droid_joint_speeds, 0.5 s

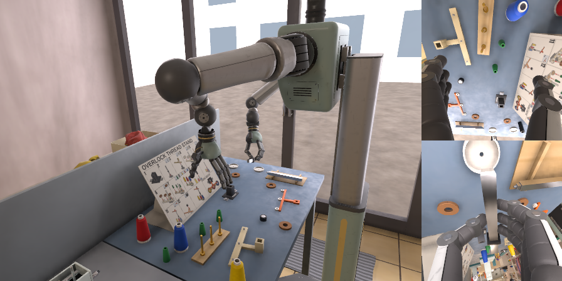R joints 61 56 -101 88 -54 15 -66, 384 -272 100, -25 43 -87, -97 -14 21, 10, tips 0 -14 144, 23 13 147, 0 14 147, -23 14 146. L joints 81 69 -104 136 -77 -18 -24, 322 294 248, -1 0 -100, 100 1 -1, 126, tips 0 76 145, 23 -74 147, 0 -74 147, -23 -74 147. Torso joints 925. Base. Camera -169 1039 701, 51 -80 -33, -85 -52 -5

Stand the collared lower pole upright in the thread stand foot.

[-0.09, -0.07, 0.18, -0.17, -0.04, 0.20, 0.60, 1.00, 0.000, -0.001, 0.002, 0.000, 0.000, 0.000, 0.000, 0.000, 0.000, 0.000, 0.000, 0.000, 0.00, 0.00, 0.00, 0.00, 0.00, 0.00, 0.00, 0.00, 0.000, 0.000, 0.000, 0.000, 0.000, 0.000, 0.000, 0.000, 0.000, 0.000, 0.000, 0.000, 0.000, 0.000, 0.000, 0.000]
